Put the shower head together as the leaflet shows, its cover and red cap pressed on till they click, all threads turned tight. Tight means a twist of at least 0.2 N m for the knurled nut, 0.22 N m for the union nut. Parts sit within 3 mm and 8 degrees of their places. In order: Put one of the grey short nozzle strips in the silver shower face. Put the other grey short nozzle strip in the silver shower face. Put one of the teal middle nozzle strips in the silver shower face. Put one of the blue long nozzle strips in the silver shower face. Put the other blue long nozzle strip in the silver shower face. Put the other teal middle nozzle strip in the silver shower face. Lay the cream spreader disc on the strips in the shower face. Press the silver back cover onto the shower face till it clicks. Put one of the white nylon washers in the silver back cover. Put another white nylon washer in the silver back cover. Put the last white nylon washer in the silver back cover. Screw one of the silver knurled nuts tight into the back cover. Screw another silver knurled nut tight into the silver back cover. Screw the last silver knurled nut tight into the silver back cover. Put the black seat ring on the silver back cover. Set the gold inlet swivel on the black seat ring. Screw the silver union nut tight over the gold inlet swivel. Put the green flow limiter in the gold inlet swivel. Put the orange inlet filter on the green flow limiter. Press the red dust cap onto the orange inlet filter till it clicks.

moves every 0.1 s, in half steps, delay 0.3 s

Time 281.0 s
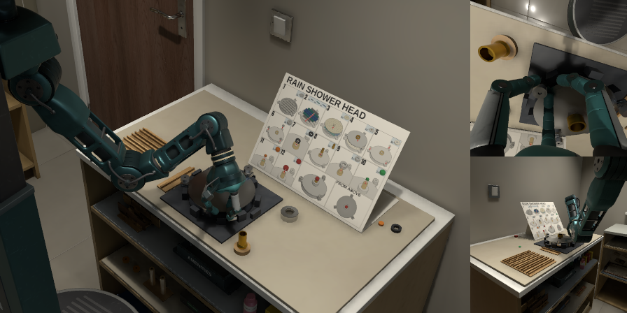C538 R499776547500600500446500584032t500478652i521512652m477513653e436756561

R528500487t500498500m505497499
R528500504m507496499
R519498518m506497499
R502500526m501499500
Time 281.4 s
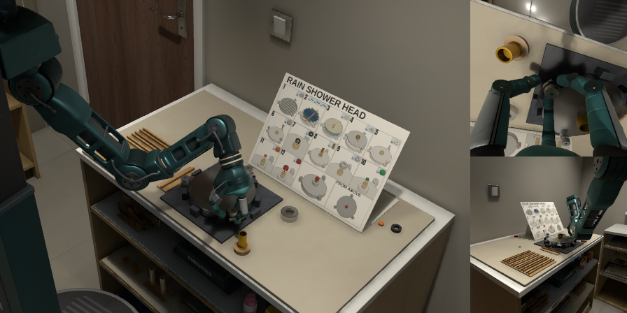C538 R505777545500600500446499584035t500476653i521512652m475514653e439753560

R498500534i499499500m499501500
R502500536
R496500531i495497499
R480500523
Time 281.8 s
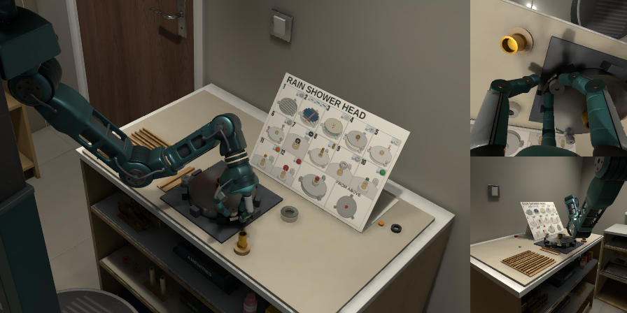C538 R507776549500600500446500584034t500475652i525514653m480512652e441752562

R474500505
R474500489i499500500
R474502485i501500500
R469502488t500505499
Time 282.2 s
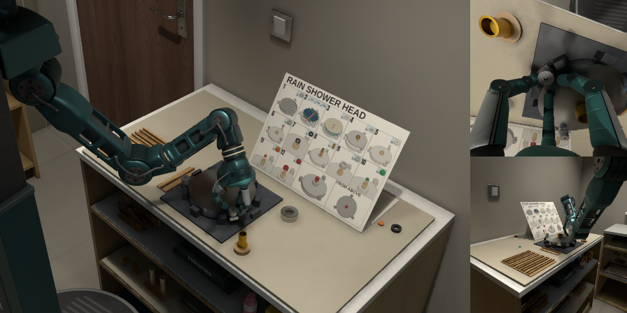C538 R504776554500600500446500584033t500473653i521512652m479512652e439754564

R475502484
R487502472t500509498
R505500474t500507498
R521500484t500501500
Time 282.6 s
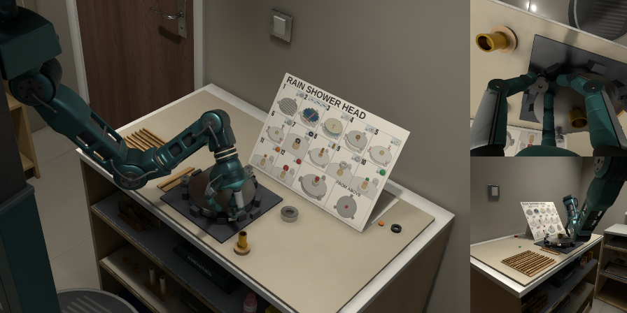C538 R499776550500600500446500584035t500472653i521512652m479512652e435756562

R529500486t500498500
R529500478m503498499
R519500478m506497498
Rm507496498
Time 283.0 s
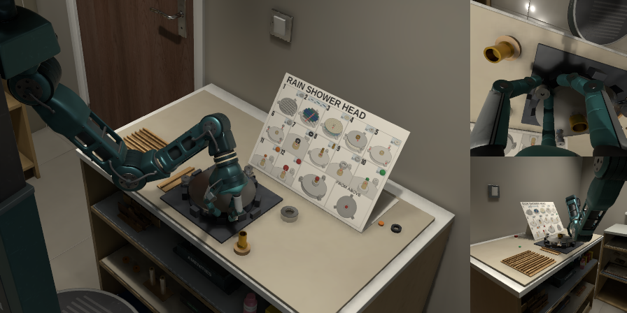C538 R502776547500600500445500584035t500477652i521512652m474515654e437755560

Rm509495497
Rm509495497
R497500500m510494497
hold
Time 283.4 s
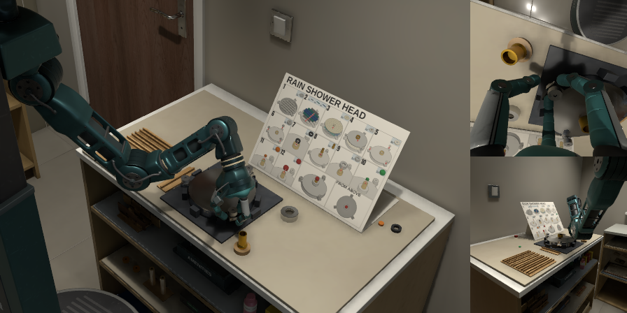C538 R505777544500600500446500584036t500476652i521512652m474515654e439753559

R507500502m509495497
R518498511
R517498520m506496497
R505500526m499501500
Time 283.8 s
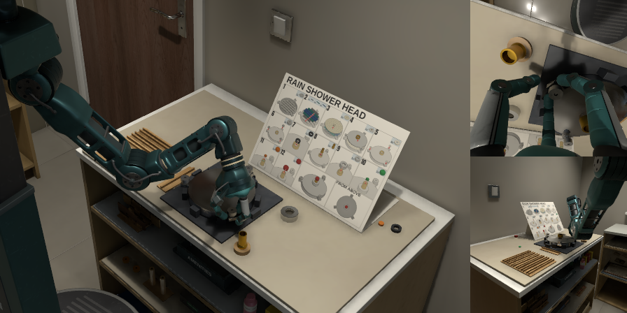C538 R506777545500600500446500584030t500476652i521512652m481511652e439753560

R500500533m495503502
R502500536
R496500531i495497498
R482500526i493496498
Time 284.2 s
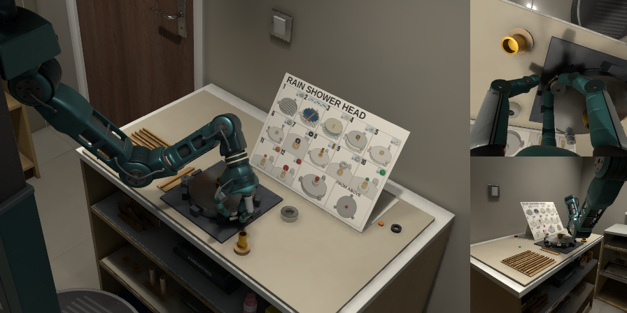C538 R507776549500600500446500584032t500476652i525515654m483510651e441752562

R473500508m499501500
R476500491i499500500
R475502484
R470502487
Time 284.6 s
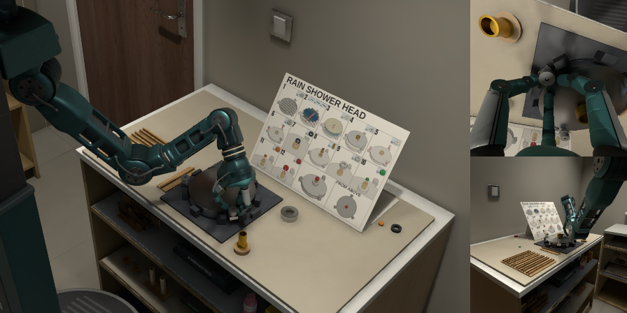C538 R504776554500600500446500584033t500473653i520512652m479512652e439754564

R472500483t500506498i501501500
R488500474
R505500474t500506499
R521500484t500501500
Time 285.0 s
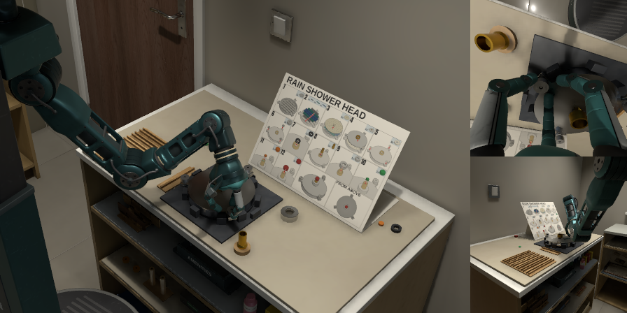C538 R499776550500600500446500584034t500473653i521512652m479512652e435756562

R528500484t500499501
R527500480t500498501
R518498491m506496499
R503498518t500499500m508495498
